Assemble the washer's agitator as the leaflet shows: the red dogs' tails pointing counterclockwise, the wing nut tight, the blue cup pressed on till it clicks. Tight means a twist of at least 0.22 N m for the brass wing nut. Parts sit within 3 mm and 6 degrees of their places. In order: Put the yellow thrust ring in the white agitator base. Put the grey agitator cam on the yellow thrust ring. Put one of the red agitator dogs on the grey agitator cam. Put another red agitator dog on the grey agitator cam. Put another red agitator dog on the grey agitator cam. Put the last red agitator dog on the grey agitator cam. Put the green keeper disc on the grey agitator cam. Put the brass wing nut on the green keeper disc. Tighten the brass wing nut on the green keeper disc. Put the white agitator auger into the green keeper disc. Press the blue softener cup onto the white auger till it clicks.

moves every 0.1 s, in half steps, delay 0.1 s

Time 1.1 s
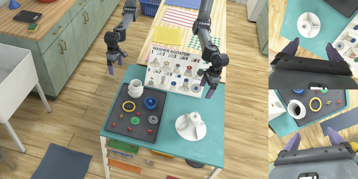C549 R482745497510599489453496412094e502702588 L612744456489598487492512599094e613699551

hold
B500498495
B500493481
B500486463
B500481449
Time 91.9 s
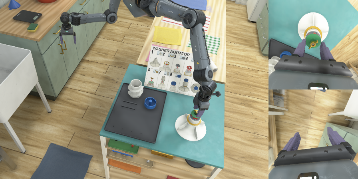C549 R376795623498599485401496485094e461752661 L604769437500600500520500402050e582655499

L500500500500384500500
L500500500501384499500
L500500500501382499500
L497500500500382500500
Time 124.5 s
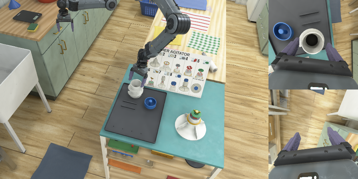C549 R376765623498599485401496485094e461723661 L514783504480594473420500560092e560654486

L499512496
hold
L500500500
hold
L501500501500500500478
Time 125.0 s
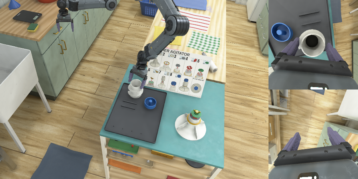C549 R376765623498599485401496485094e461723661 L514785503480594473420500560092e559656486

hold
hold
hold
hold
hold
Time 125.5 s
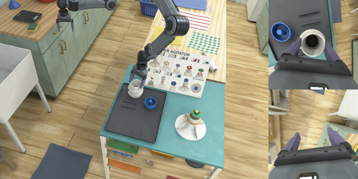C549 R376765623498599485401496485094e461723661 L514785503480594473420500560076e559656486

hold
hold
hold
L500500500500500500490
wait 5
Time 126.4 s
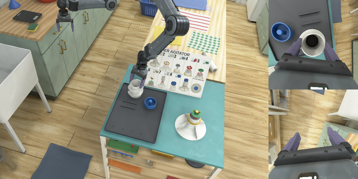C549 R376765623498599485401496485094e461723661 L514785503480594473420500560076e559656486

hold
L500484500
L501466499
L515448486500494500500
L532434473500486500500
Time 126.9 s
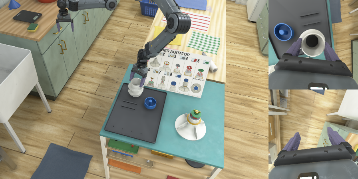C549 R375765623498599485401496485094e461723661 L515781503480594473420500560076e560653486

L555434457500478500500
L573440443500472500500e535410520
L583448437500470500500
L586454434499468501500
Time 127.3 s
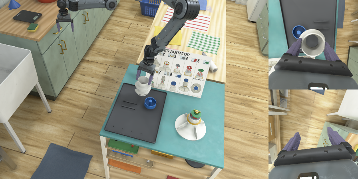C549 R376765623498599485401496485094e461722661 L530765491486594470409500542076e568630490

L587456435500468500500
L587456435500466500500
L589458434499464499500
L589460434499464499500
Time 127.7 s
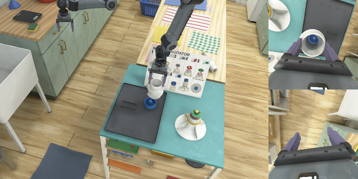C549 R376765623498599485401496485094e461722661 L547757478493594467402499520076e571618494

L589458434499464499500
L590458436499464499500e514462527
L587458435500464500500
L587458435500464500500
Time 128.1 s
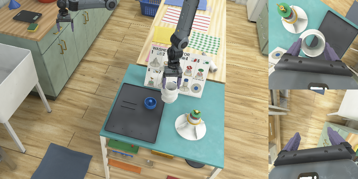C549 R376765623498599485401496485094e461722661 L569747462503594467401500489076e574607501

L587458435499466499500
L589458437499468499500
L590462436500468500500
L589466434500470500500
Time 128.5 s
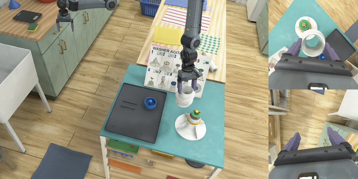C549 R376765623498599485401496485094e461722661 L587739450511594468406500467076e575604503

L582482438499474499500
L571500448499480499500
L542516469500488500500
L516522488500494500500
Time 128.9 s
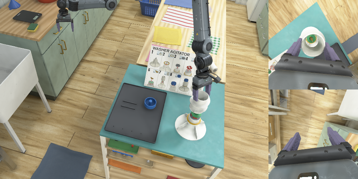C549 R376765623498599485401496485094e461722661 L604737438517594471413500451076e576609501

L501518499
L500508500
hold
hold
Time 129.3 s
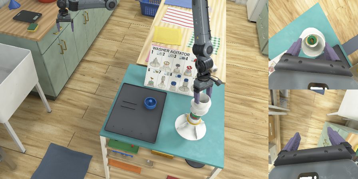C549 R376765623498599485401496485094e461722661 L605740437517594471414500449076e576613499

hold
L500514500
L500528500500498500500
L499532501
L500532500
